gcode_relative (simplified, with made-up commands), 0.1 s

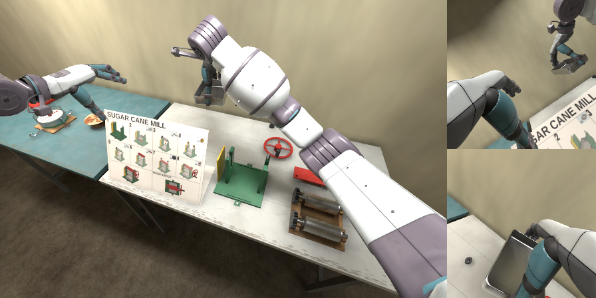R 824 42 292, 4 1 -100, 98 -18 4, 119, tips 21 -25 145, 30 140 145, 6 140 148. L 703 381 334, 48 -22 -85, -77 37 -53, 119, tips 21 14 152, 30 -130 154, 6 -130 154. Base. Head 0 48. Camera 173 0 660, 67 0 -74, 0 -100 0

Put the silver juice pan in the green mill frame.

T1 G91 G1 X-2.4 Y4.8 Z7.8 A0.3 B0.1 C-2.3 S119.0
T1 M100 (thumb) 0.0 -0.9 0.0
T1 M100 (middle) 0.0 -1.8 0.6
